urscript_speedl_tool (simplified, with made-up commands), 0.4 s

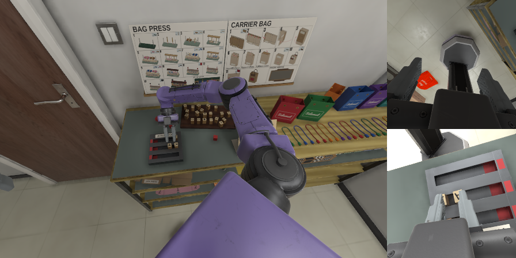R -113 601 422, 8 76 -65, -100 5 -7, 25. L -394 280 58, 0 100 0, 69 0 72, 94. Head -46 51. Camera 685, 0 78 63, 100 0 0

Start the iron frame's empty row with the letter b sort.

right: speedl(in_tool([-0.135, -0.099, -0.093, -0.26, -0.81, 0.83]), a=5)
right: rq_move(188)
left: speedl(in_tool([0.000, 0.000, 0.000, 0.00, 0.00, 0.00]), a=5)
left: rq_move(0)
set_head([0.00, 0.00])
